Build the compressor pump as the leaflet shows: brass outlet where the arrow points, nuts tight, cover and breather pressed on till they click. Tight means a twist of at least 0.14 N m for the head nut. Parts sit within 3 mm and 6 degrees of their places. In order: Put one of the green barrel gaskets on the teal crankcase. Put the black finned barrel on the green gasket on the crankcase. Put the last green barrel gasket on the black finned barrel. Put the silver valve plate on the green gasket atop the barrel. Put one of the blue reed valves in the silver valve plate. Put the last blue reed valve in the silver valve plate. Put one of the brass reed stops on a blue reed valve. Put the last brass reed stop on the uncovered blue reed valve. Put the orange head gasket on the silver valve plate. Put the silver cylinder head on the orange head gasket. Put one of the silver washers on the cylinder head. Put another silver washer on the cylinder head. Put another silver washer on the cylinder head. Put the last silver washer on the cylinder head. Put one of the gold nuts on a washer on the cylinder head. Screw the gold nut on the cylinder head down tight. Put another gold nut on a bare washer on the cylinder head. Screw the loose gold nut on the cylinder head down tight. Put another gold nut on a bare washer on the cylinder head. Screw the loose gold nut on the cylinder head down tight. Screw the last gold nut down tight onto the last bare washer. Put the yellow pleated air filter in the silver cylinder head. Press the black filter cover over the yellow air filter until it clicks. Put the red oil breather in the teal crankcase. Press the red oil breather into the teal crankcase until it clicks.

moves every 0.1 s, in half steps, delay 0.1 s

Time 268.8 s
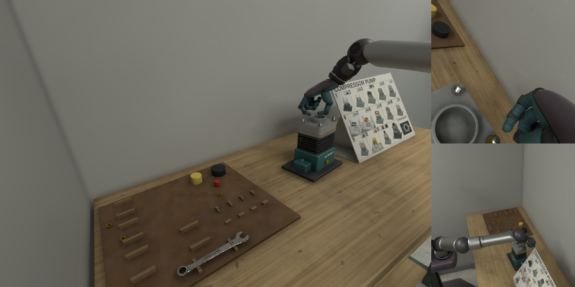C523 R584562434500600500415500552008t516530607i518563608m506543574r490540566l479539560e642518341

R480498465
R500498461t505501500
R521498467
R530498489t502502499
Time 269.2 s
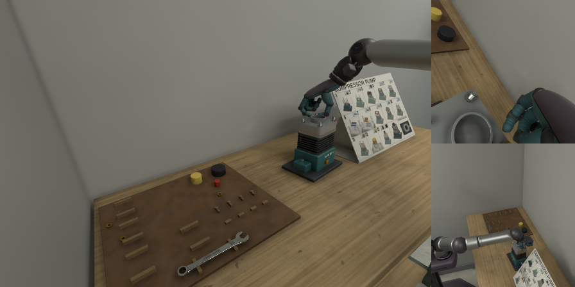C523 R583562429500600500414500552008t518530607i518563608m506543574r490540566l479539560e645516338

R527496510t500500499
R519498522t499500500
R519500529i500499500
R499500531
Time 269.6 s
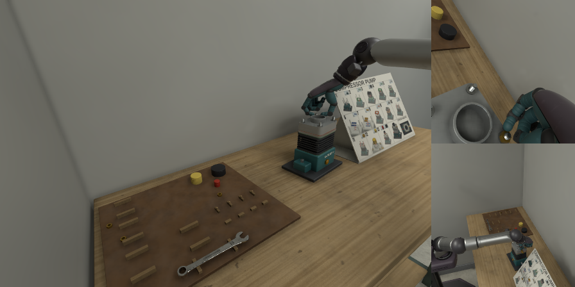C523 R586561430500600500414500552008t518531606i517565608m506543574r490540566l479539560e646516337

R473500524
R464500506
R472498486
R479498472
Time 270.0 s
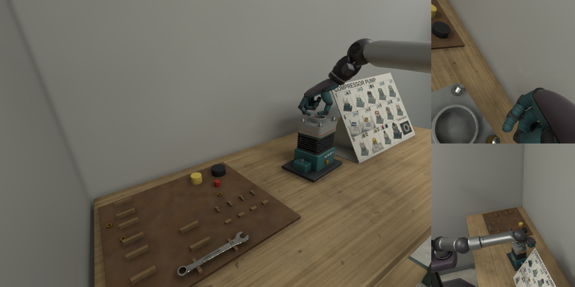C523 R584562434500600500415500552008t516530607i518563608m506543574r490540566l479539560e642518341

R482498465t503501499
R502498461
R521498467t504503498
R530498489t502502499
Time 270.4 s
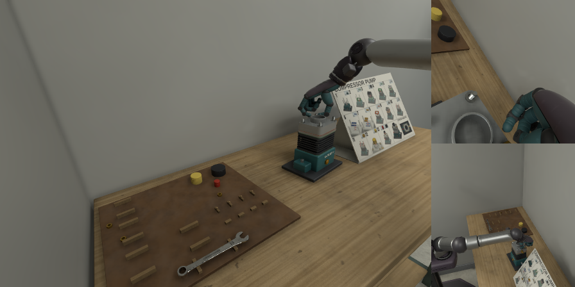C523 R583562429500600500414500552008t518530607i518563608m506543574r490540566l479539560e644516338

R527498510t500501500
R519500522t499500500e496522519
R519500529t499499500i500499499
R497500531
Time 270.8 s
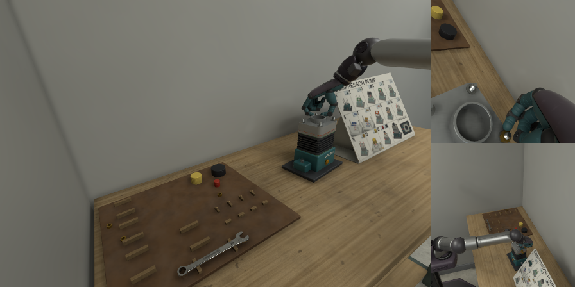C523 R586562430500600500414500552008t518532606i518565609m506543574r490540566l479539560e646516337

R475498524i500497498
R464498506i500498499
R475498487i500499500
R488498482
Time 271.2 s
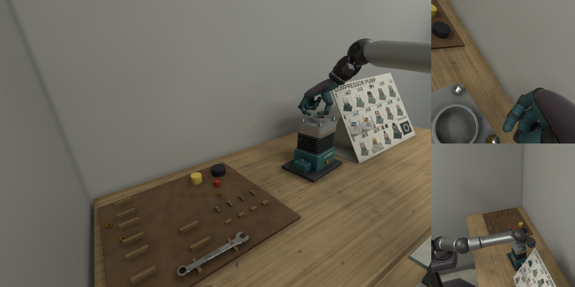C523 R584562434500600500415500552008t516530607i518563607m506543574r490540566l479539560e643519341

hold
R492498490t504501500
hold
Rt505502499
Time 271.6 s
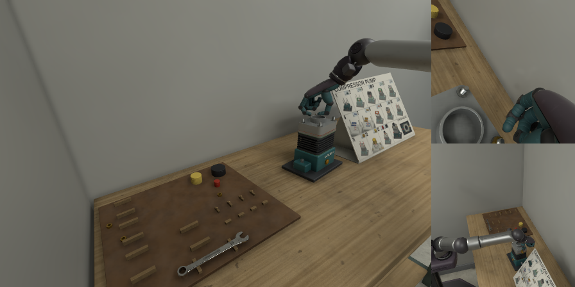C523 R584562433500600500415500552009t515529607i518563608m506543574r490540566l479539560e643517340

hold
R490498494t504503498
R485498487
R481498480t503504498
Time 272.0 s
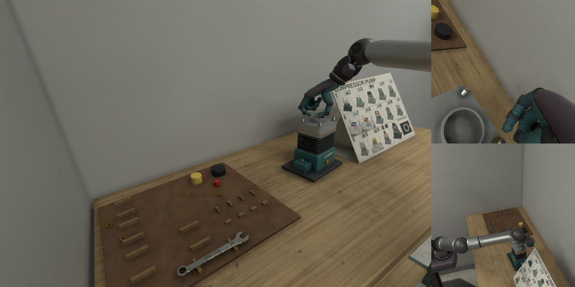C523 R584562432500600500415500552009t518529607i518563608m506543574r490540566l479539560e643517340

R497500470t503505498
R520500469
R533498484t500502499
R530496506t498499500
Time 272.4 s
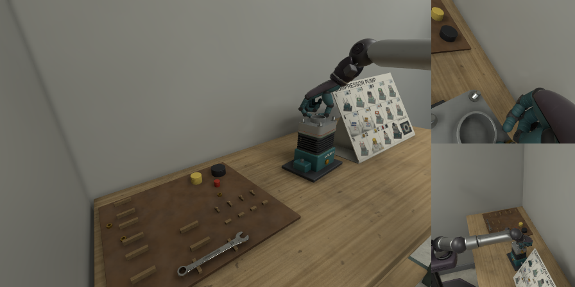C523 R584562428500600500415500552005t520533605i518563608m506543574r490540566l479539560e645515337

R521498520t497498501
R519500529
R505500534
R478500529
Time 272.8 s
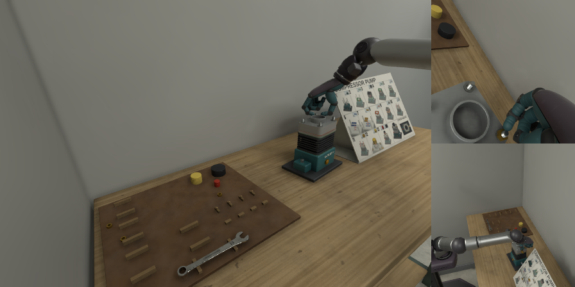C523 R587561431500600500414500552008t518531606i518565608m506543574r490540566l479539560e646516338

R465500510
R471498488
R478498474e508492490
R479498468
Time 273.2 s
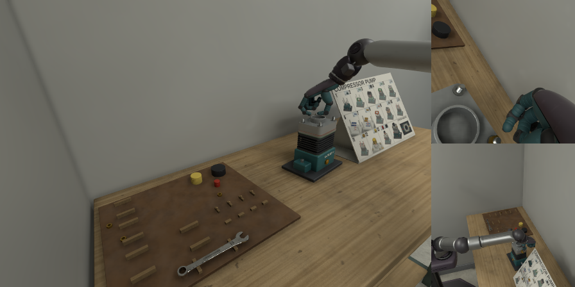C523 R584562434500600500415500552008t515530607i518563608m506543574r490540566l479539560e642518341

R496498464t504501499
R516498462t507501498
R527498482t505502498
R528498506t501500500
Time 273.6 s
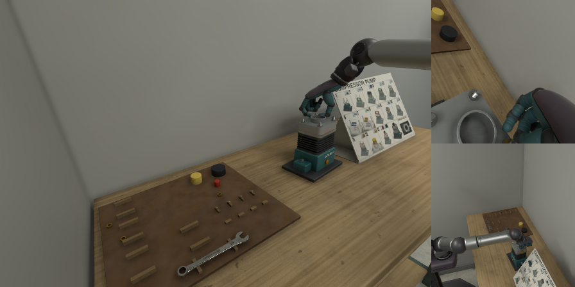C523 R585562428500600500415500552007t519531606i518563608m506543574r490540566l479539560e647515336

R521500522t499500500
R520500526
R503500530t499500500
R477500528i500497499
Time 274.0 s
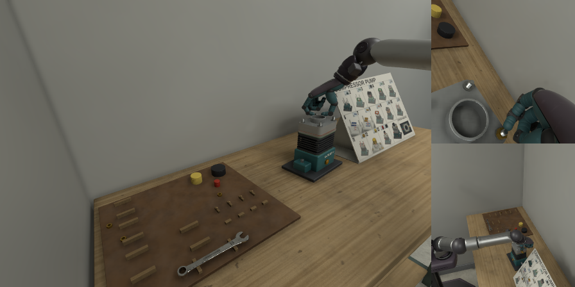C523 R588562432500600500415500552008t518531606i518565608m506543574r490540566l479539560e646517338

R463498510
R471498488
R478498474t500501500
R477498470
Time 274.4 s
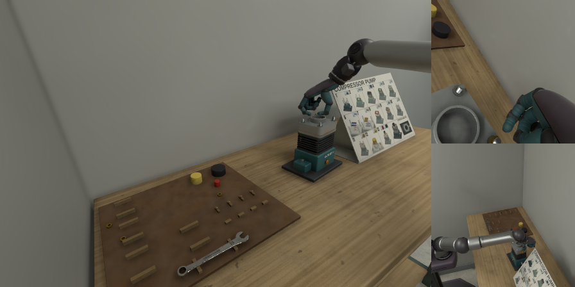C523 R584562433500600500415500552009t515529607i518563608m506543574r490540566l479539560e643517340

R492498481t503503499
R508498492t505503498
R514500499t504504497
Rt502504498
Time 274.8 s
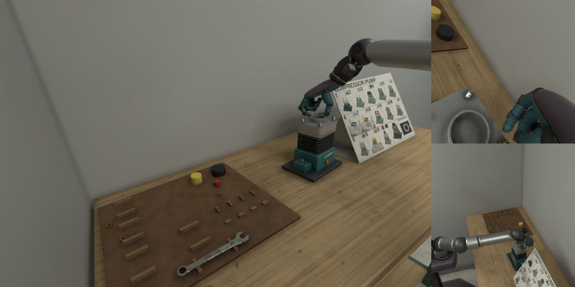C523 R584562431500600500415500552008t519530606i518563608m506543574r490540566l479539560e644517339

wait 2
Rt499502499
hold
Rt499501500
R500498498500494500500t499500500
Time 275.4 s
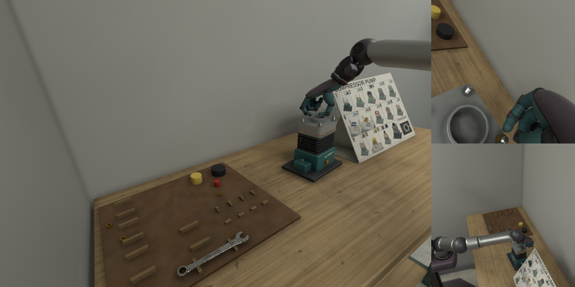C523 R585562431500600500415500552006t519532605i518563608m506543574r490540566l479539560e644516339

R500498498500470500500t498500500
R498498498500440500500t498499500
R498498498500418500500t499499501
R498498498500412500500
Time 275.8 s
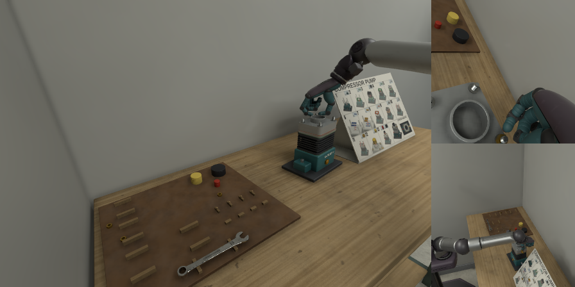C523 R585561431500600500406500534006t517532606i518563608m506543574r490540566l479539560e643520342

R499500496500436500500
hold
hold
R501498496500498498500
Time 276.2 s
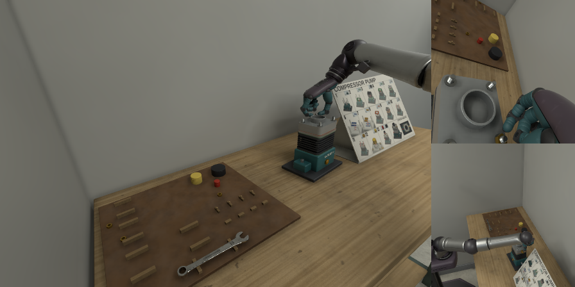C523 R584562431500600500400500500006t517532606i518563608m506543574r490540566l479539560e632529351

hold
hold
hold
Rt501505500i501495500
hold
